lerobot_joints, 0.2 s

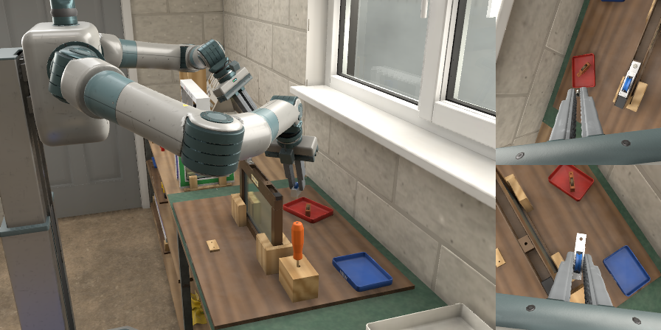R joints 71 61 -80 114 -102 62 2, 603 -271 261, 28 33 -90, 77 -64 1, 16. L joints 78 32 -78 126 -127 91 25, 599 60 355, 52 -17 -84, -79 -46 -40, 8. Torso joints 834. Base. Camera 122 -1388 782, 27 89 -36, 95 -30 -1
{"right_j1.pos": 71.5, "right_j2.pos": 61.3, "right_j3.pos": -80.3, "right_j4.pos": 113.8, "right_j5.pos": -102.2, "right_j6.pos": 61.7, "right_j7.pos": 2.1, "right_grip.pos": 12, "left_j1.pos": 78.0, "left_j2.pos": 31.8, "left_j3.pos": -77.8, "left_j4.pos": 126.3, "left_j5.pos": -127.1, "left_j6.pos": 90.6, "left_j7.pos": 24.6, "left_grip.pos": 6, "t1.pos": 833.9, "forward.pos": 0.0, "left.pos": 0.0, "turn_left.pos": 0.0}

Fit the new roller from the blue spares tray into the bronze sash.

{"right_j1.pos": 72.4, "right_j2.pos": 61.6, "right_j3.pos": -79.7, "right_j4.pos": 113.8, "right_j5.pos": -95.1, "right_j6.pos": 63.1, "right_j7.pos": -11.8, "right_grip.pos": 0, "left_j1.pos": 78.0, "left_j2.pos": 31.8, "left_j3.pos": -77.8, "left_j4.pos": 126.3, "left_j5.pos": -127.1, "left_j6.pos": 90.6, "left_j7.pos": 24.6, "left_grip.pos": 0, "t1.pos": 833.9, "forward.pos": -0.2, "left.pos": 0.0, "turn_left.pos": 0.0}
